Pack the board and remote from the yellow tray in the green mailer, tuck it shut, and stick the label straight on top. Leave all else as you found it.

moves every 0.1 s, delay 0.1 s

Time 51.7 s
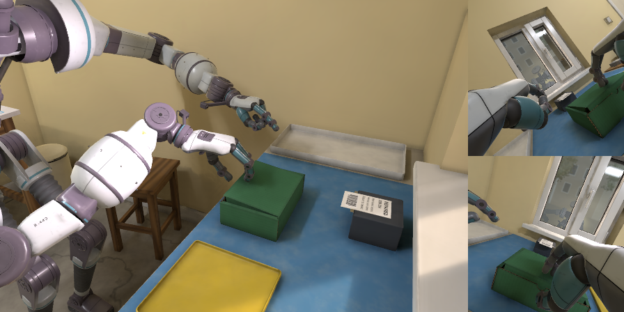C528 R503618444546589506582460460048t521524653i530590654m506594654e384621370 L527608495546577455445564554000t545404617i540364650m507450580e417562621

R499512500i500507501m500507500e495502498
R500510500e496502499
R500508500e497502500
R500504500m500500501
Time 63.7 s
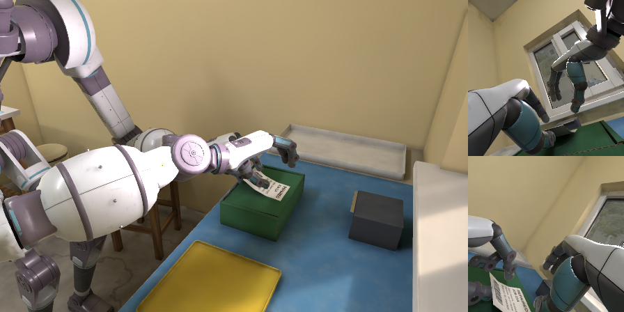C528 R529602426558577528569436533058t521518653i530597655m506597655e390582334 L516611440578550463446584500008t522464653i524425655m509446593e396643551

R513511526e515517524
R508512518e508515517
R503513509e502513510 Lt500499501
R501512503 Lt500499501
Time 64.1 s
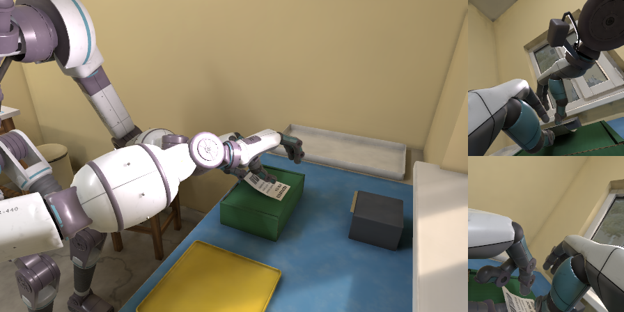C528 R533606436558577528569436533058t521518653i530597655m506597655e394586340 L516612441578550463446584500007t521463653i524425655m509446593e396643551

R500510500
R500509500
R500509501
R500508501
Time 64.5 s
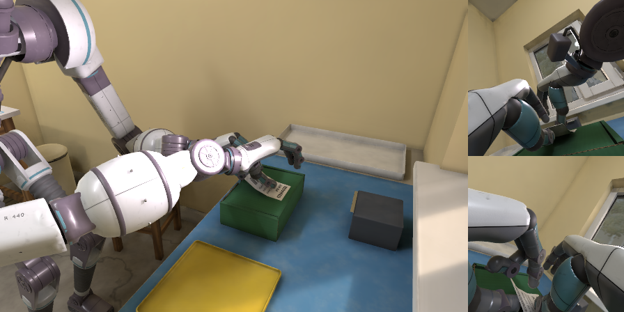C528 R533611436558577528569436533057t521519653i530597655m506597655e393590342 L516611440578550463446584500006t521462654i524425655m509446593e396643551

R500505500t501499500
Lt500501499
hold
Rt501496501
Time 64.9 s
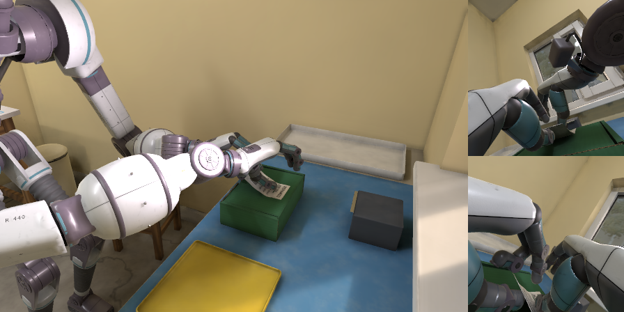C528 R533612436558577528569436533055t521522653i530597655m506597655e393591343 L516611440578550463446584500007t521463653i524425655m509446593e396643551

Rt501495501
L499500501
Rt501494501 L498500502
L495500503
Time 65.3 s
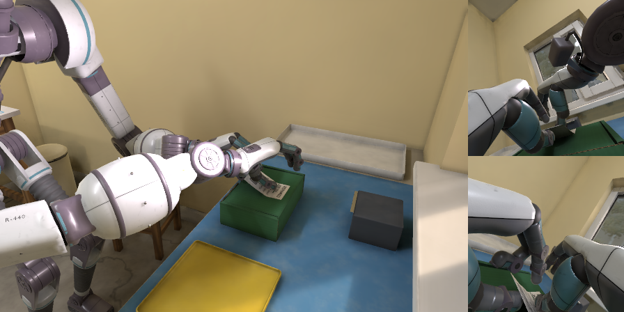C528 R533612436558577528569436533055t521521653i530597655m506597655e393590342 L516612441578550463446584500008t521464653i524425655m509446593e395643551

Rt501493501 L492499504t501498500
L487498507t500498500
Rt500493500 L483497511t500497500
R499505500t499493500 L488493522e492492525
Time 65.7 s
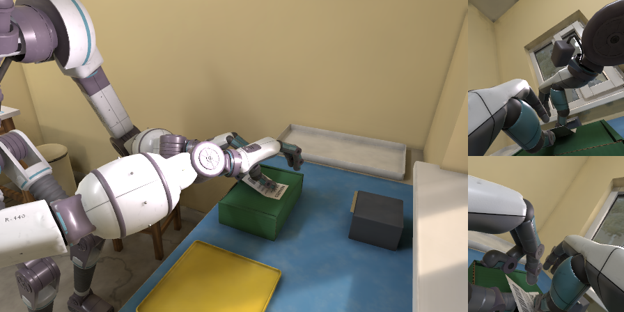C528 R533612437557577528569436533056t524521654i530597655m506597655e393590342 L513612443578550463446584500009t521464654i524425655m509446593e391643554

R497505501t497493500 L499488535e501485537
R491504505t497492500 L512483544e508479544
R483504509t498491500 L517482547t500499500e510475546
R477504511t500490500 L518480549t500498500e510472546
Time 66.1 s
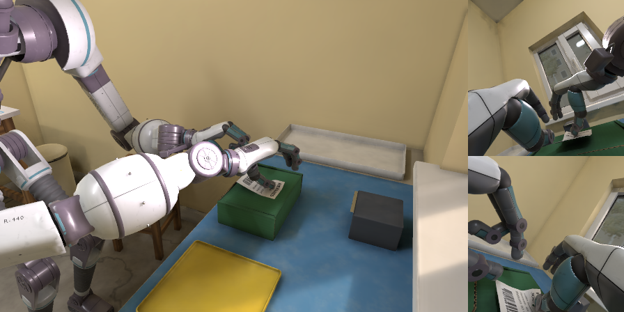C528 R532612437558577528569436533055t521522653i530597655m506597655e392592342 L512607455578550463446584500006t521462653i524425655m509446593e392638566

R475505512t501490500 L517481549t500498500e507471545
R479505516t502489500 L514483539t500498500e505476535
R486505519t502489501 L510489526e503483523
R500504517t503489501 L505495513e501492511
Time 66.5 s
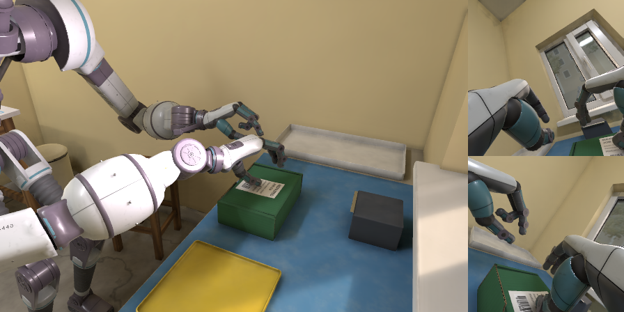C528 R522612443558577527569436534057t519520653i530597655m506597655e387599344 L519598475578550463446584500004t522460653i524425655m509446593e396625586

R513504513 L503499505e499498503
R525505503
R532506492t503493500
R536506484
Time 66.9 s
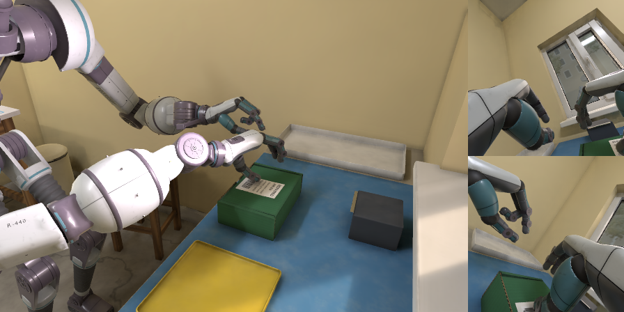C528 R527612447557577528569436534060t524516653i530597655m506597655e393596347 L520597478578550463446584500004t522459653i524425655m509446593e395624586

R536506481t498494500 L501501500
R531505480t495494500
R522504478t494494500
R509505475t492494500
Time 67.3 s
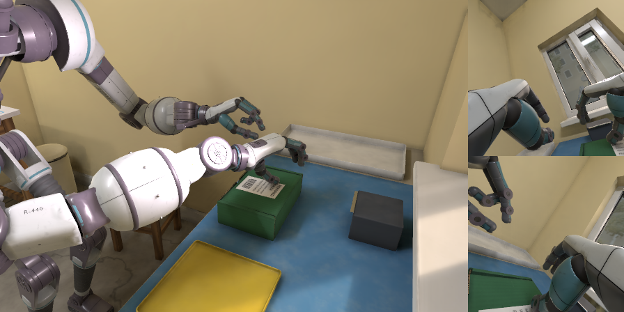C528 R539612440557577528570436533059t527518653i530597655m506597655e399588347 L520597478578550463446584500004t522459653i524425655m509446593e395624587

R497505470t491494500e488492482
R486505474t492494500e482497480
R481504481t494492500
R475504494
